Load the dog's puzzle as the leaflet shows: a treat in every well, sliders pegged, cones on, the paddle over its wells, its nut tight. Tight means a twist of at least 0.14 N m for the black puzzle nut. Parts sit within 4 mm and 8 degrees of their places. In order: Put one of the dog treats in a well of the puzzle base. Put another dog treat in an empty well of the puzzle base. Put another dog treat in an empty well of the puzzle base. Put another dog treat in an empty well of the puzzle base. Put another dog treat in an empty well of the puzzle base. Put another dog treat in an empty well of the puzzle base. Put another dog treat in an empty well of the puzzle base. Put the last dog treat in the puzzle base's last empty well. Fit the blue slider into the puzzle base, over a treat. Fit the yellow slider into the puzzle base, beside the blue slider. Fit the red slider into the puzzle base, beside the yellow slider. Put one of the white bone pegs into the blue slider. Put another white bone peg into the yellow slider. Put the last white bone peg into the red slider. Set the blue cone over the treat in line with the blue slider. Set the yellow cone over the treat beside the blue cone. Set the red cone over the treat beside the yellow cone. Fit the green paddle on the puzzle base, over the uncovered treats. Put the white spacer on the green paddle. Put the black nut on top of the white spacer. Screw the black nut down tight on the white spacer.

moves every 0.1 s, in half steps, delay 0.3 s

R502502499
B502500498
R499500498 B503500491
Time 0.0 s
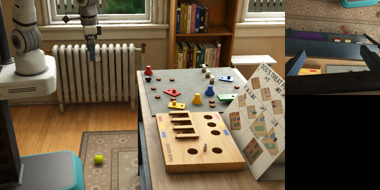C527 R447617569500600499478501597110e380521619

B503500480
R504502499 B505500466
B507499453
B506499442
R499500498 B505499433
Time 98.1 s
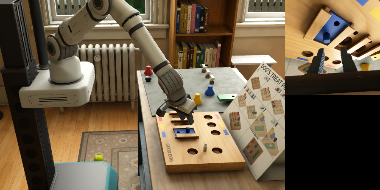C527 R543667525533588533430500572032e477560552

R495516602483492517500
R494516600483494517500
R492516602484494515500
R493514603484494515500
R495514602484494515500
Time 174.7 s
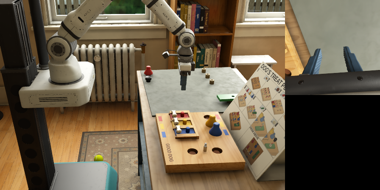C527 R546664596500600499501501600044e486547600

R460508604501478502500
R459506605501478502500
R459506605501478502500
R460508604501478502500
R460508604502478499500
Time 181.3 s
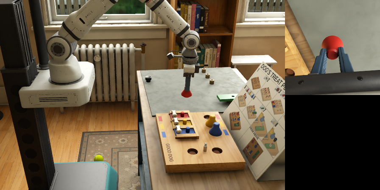C527 R553666588500600501515499599023e489550599

R554504398499524498500
R552504402499524498500
R544504421500518500500
R532504444500512500500
R519504472499506498500
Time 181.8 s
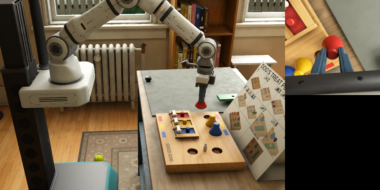C527 R565666561500600500537500593023e496562585

R510502490
hold
hold
hold
hold
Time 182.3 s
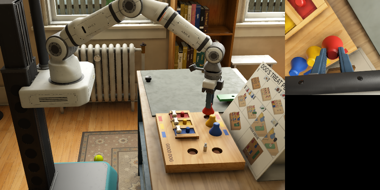C527 R570666551500600500544500590023e499569578

R509502498
hold
R507504497
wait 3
R507514499
R507524499
R507526499
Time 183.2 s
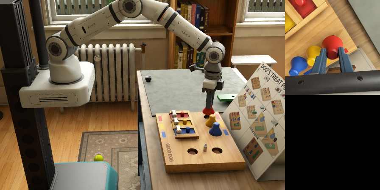C527 R570666551500600500544500590023e499569578

R507522497
R506518498
R506518498
hold
R506506498
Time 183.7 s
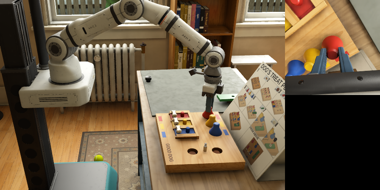C527 R570671551500600500544500590023e500571578

hold
hold
R506504498500500500510
hold
hold
hold
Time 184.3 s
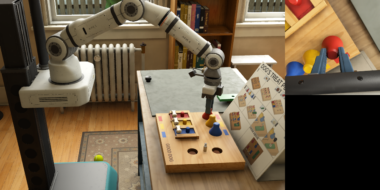C527 R570672551500600500544500590023e500572578

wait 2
R507484499501500502535
R510462502500500500500
R525452521497494497500
R542458546498486494500
R557478564495478491500
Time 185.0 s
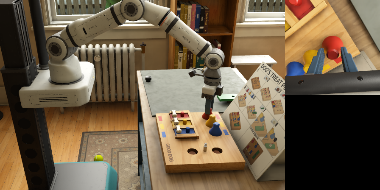C527 R570672551500600500544500590033e500572578

R565498574496474488500
R567510580496474488500
R570510580497474487500
R571510582499474486500
R571510582499474486500
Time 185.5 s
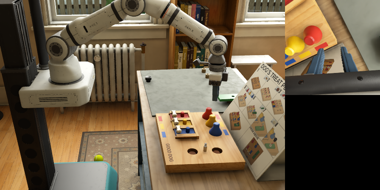C527 R578662561506600498533500594033e501569586

R571510582500474487500
R571510582500474487500
R568518578500474487500
R563528572501476489500
R547536549501484492500
